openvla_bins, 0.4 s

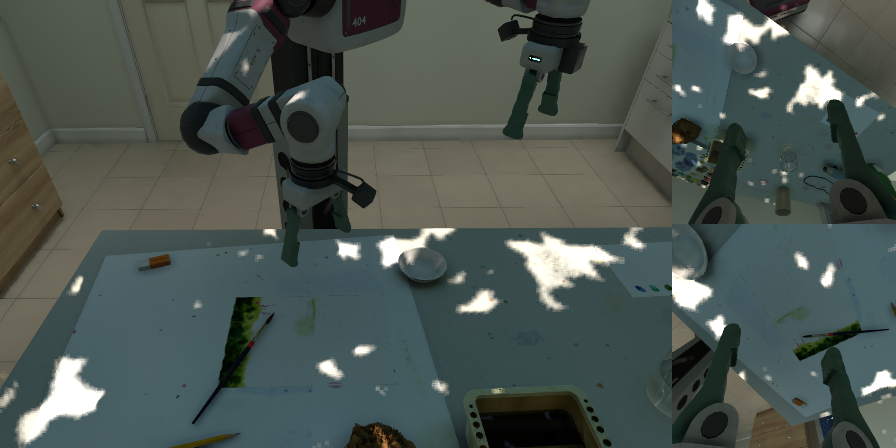R -30 25 738, 1 78 62, -71 44 -54, 100. L 311 -168 739, 1 79 62, 71 -44 54, 100. Camera 1390, -1 -79 -62

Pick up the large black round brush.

128 150 145 128 128 128 255 128 151 146 128 128 128 255
